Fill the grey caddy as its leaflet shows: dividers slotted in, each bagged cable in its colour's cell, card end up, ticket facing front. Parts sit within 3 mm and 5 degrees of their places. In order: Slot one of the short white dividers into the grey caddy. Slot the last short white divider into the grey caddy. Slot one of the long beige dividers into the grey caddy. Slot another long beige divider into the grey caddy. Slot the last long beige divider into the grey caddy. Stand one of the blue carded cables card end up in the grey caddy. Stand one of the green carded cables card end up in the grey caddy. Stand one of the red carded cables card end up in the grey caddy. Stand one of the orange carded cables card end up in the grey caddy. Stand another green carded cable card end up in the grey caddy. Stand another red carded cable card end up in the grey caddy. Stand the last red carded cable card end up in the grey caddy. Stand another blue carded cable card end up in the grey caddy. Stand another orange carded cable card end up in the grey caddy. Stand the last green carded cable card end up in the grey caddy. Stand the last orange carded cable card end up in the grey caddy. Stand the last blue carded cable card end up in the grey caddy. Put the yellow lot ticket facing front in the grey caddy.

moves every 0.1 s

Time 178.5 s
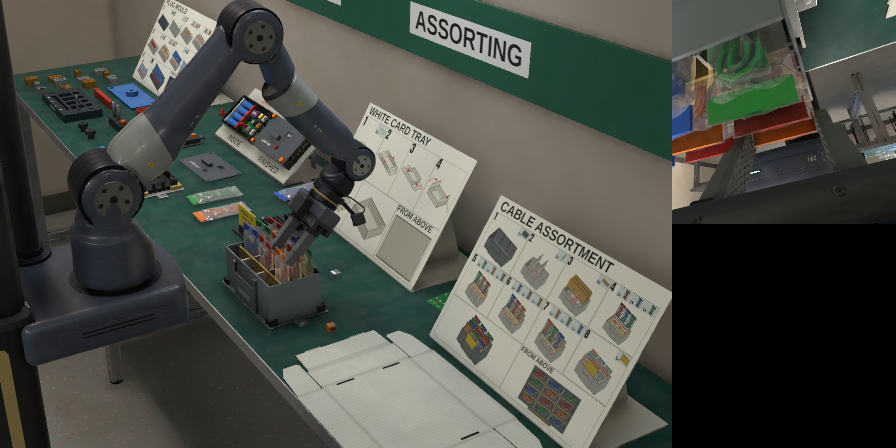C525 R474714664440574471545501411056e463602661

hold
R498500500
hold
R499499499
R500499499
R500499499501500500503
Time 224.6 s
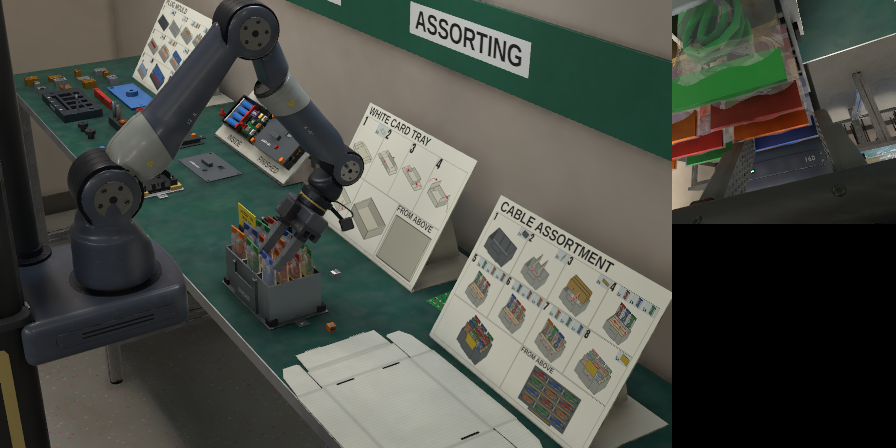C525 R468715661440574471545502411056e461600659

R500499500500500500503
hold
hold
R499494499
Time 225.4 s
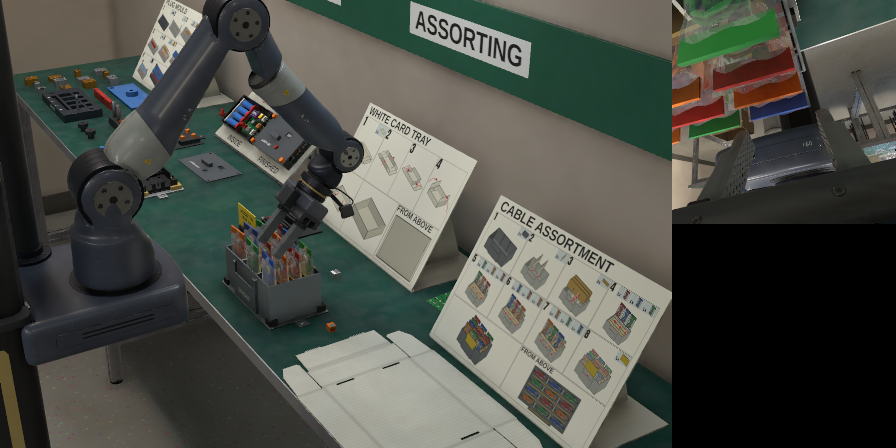C525 R468707661440575471545502411059e457595658

R494493521502500497500
R492500534502499494500
R490502544503498492500
R488502548504498491500
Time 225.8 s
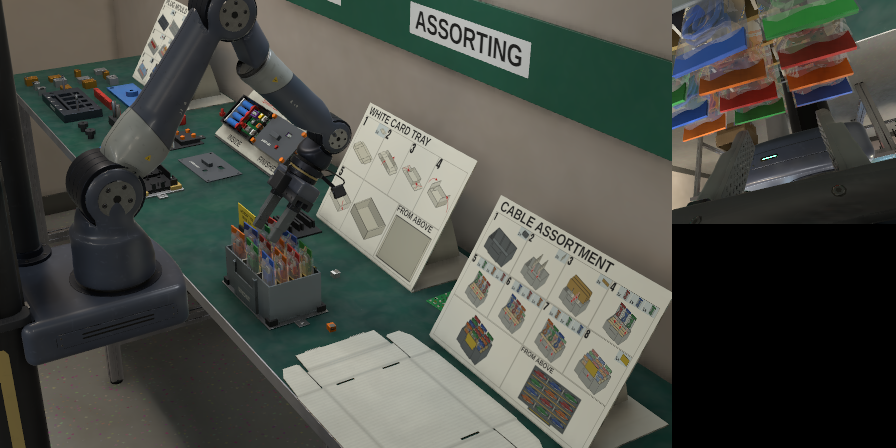C525 R465705675447580473547501412059e450593663

R487503549505498489500
R487503549506498488500
R486502549506498488500
R487502549507498487500
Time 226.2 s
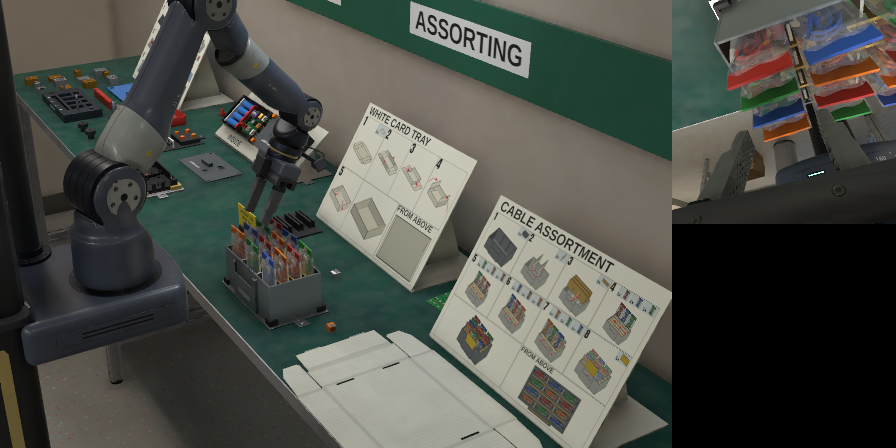C525 R459707697463590477550499413059e441591672

R487503549508499487500
R487505549508499488500
R488507549508500489500
R489510549508501489500
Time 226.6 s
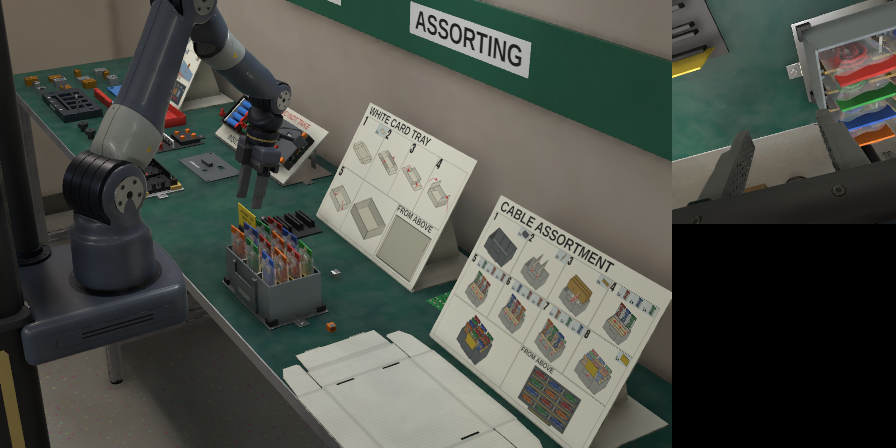C525 R455708717478597485551498414059e432591679

R490513549507501490500
R492517546507500491500
R493521544507500491500
R495523534505500493500
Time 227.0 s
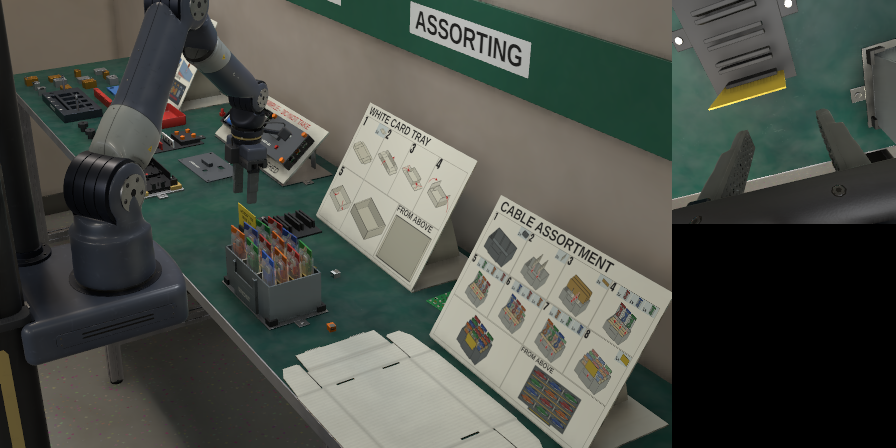C525 R451715738493600495551499414059e428597690

R498523520504500495500
R500517508503500497500
R500507502
hold
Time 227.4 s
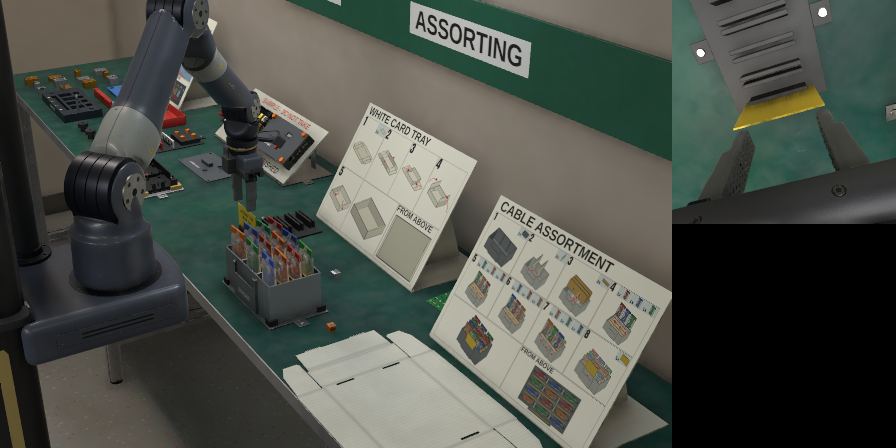C525 R450724747500600500550500414059e427601695

hold
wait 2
R500500498500500499540
R500500498500500499540
R500499499500500500536
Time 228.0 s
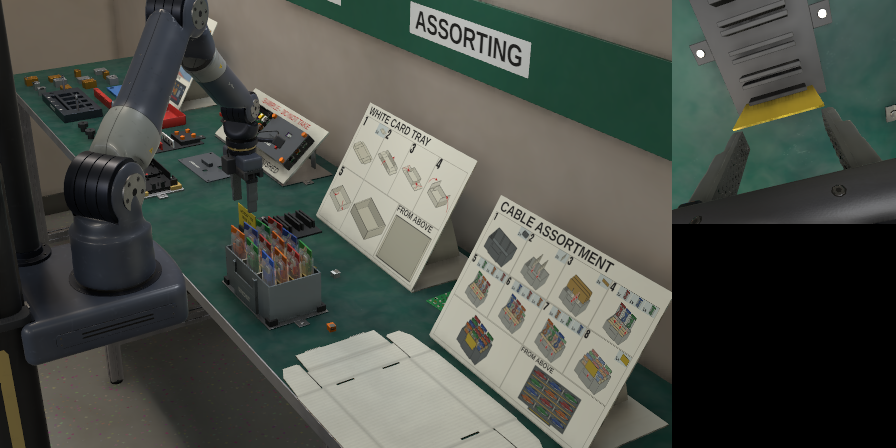C525 R450724746500600500550500414073e427601695

hold
hold
hold
hold
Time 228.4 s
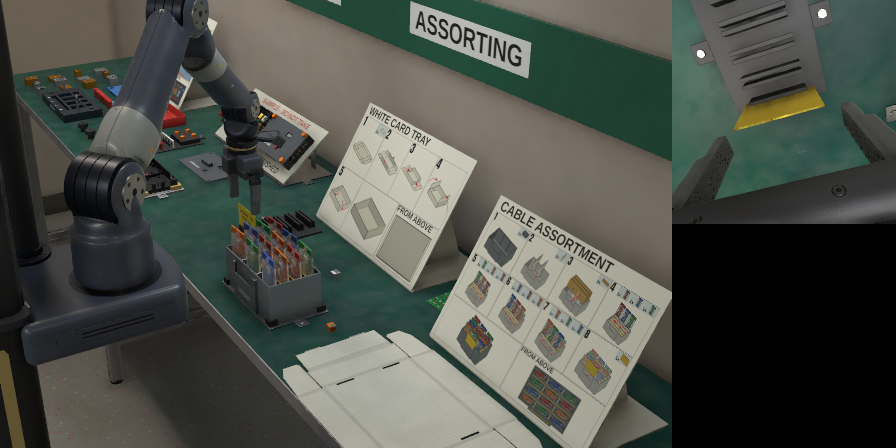C525 R450724746500600500550500414100e427601695

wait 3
R499501499
R500507501
R500513503
R500516503
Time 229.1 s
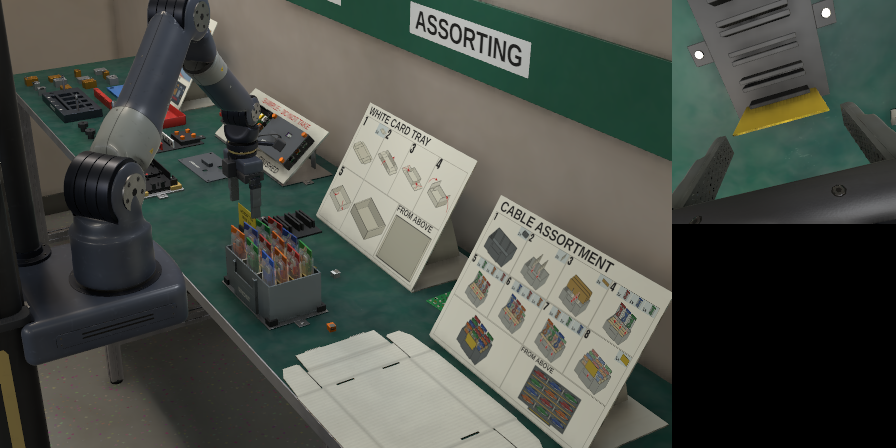C525 R450726747500600500550500414100e428604697

R500515500
R500509499
hold
R500499499
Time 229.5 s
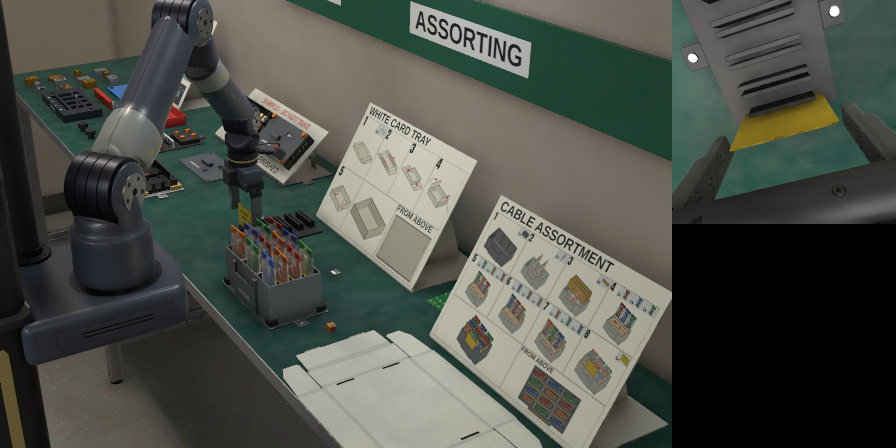C525 R450731748500600500550500414100e429607699

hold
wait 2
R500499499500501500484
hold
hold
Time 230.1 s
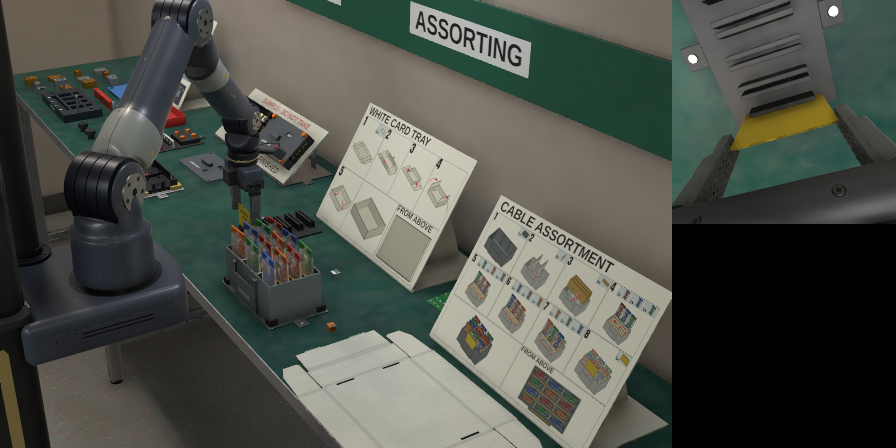C525 R450731748500600500550500413089e429607699

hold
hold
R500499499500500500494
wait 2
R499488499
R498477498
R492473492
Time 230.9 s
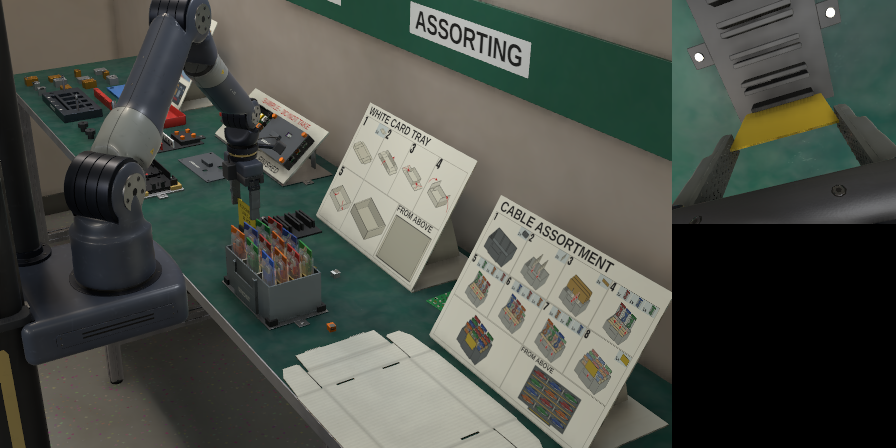C525 R450726748500600500550500413088e428604697

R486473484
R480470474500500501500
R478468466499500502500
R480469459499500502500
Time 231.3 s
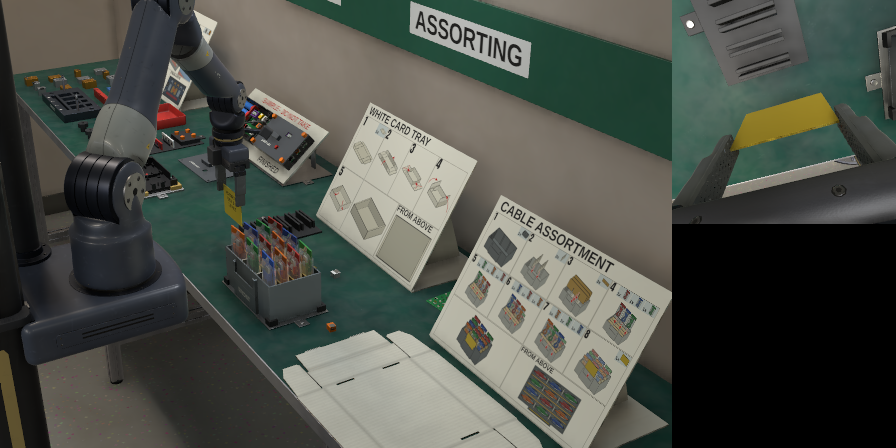C525 R442714738499600500550500413089e421591686

R483473456499500502505
R487476452499500502504
R492480450499500502500
R498483447
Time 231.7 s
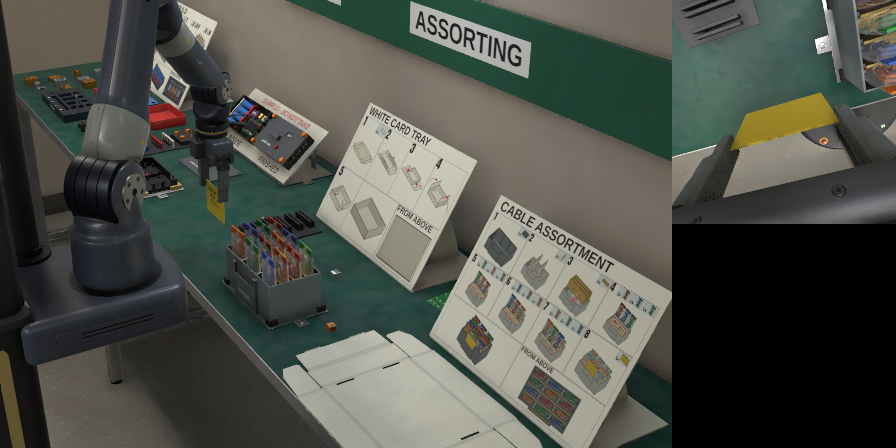C525 R436703718496600499550501413088e416580668

R503487446
R508491446
R514495448500500499500
R520498449500499498500
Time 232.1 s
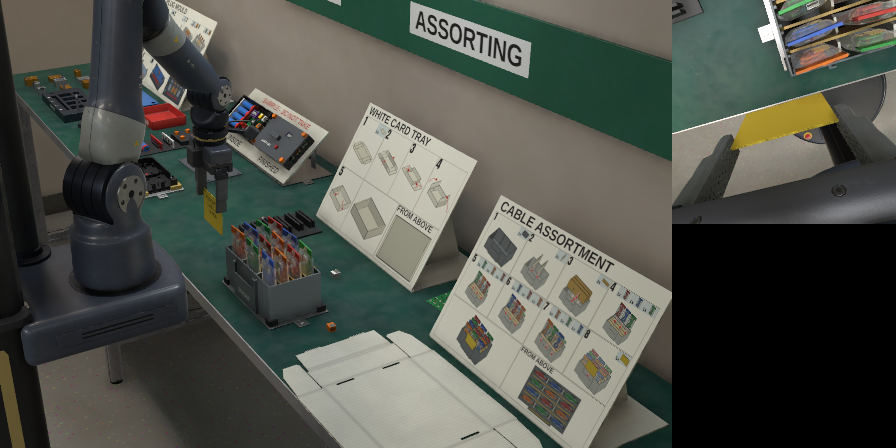C525 R438699695496600500550501413088e413574652

R525502451500499498500
R530508457500500497500
R533513463
R525518476
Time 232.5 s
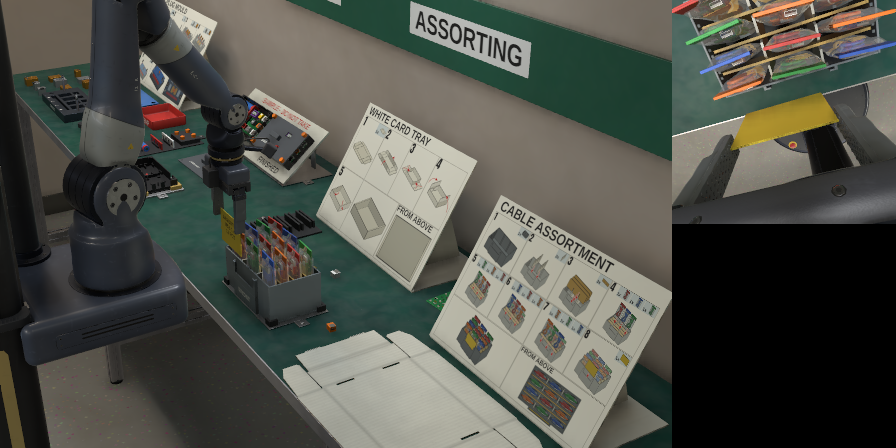C525 R450702676499600500550501413088e415573645

R515520488
R507514496
R503504498500500499500
R501500499
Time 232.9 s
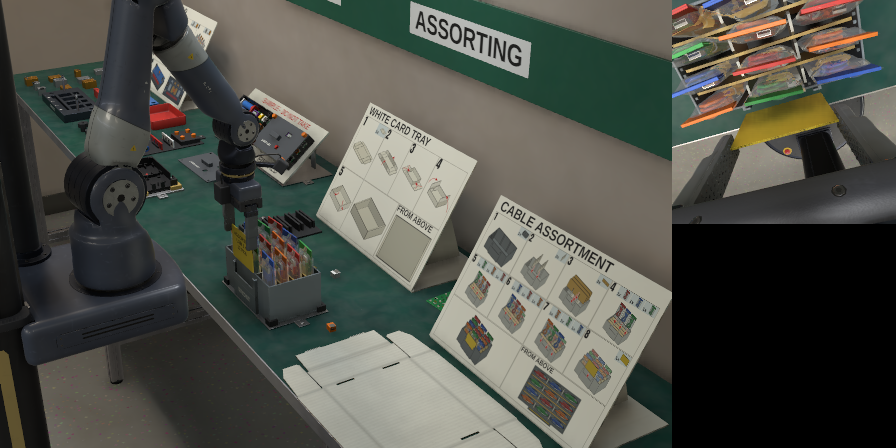C525 R454708673500600500550500414088e422575649

hold
R500501500
R501504501
R501508502
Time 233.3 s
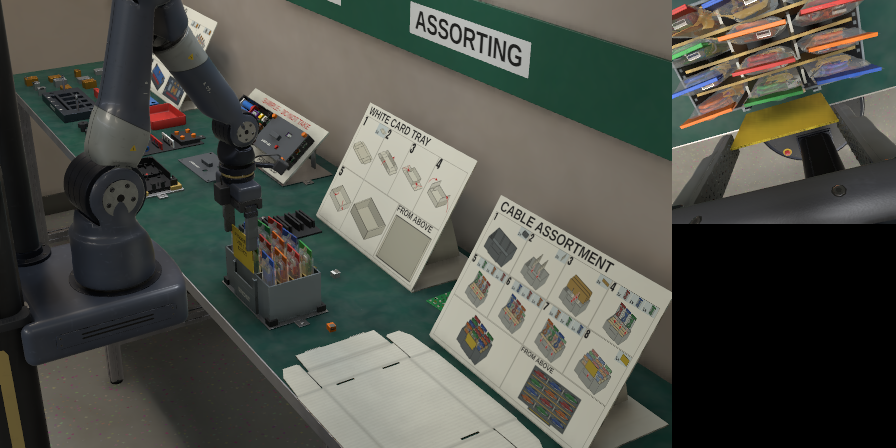C525 R454709673500600500550500414088e423575650

R501509502
R501508500
R500508499
R500509499
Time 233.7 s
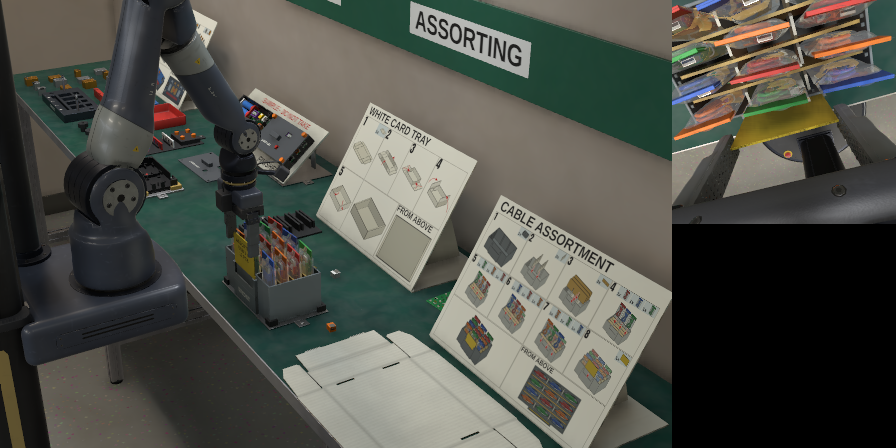C525 R455712674500600500550500414088e427577653

R500511500
R500513500
R500513499
R500511499
